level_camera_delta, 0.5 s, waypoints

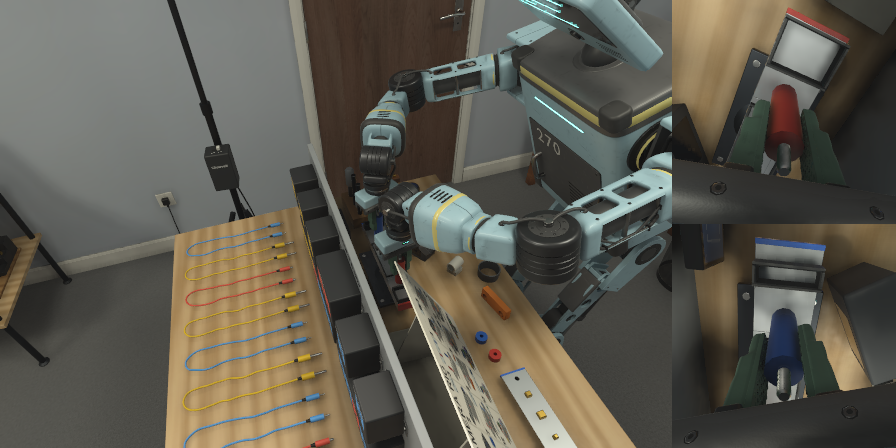R 41 810 869, 0 100 0, 84 0 54, 24. L 82 809 704, 0 100 0, -91 0 -42, 24. Base. Camera 937, -6 68 73, 100 9 0

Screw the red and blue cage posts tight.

R500501500500487500515 L500500500500487500515
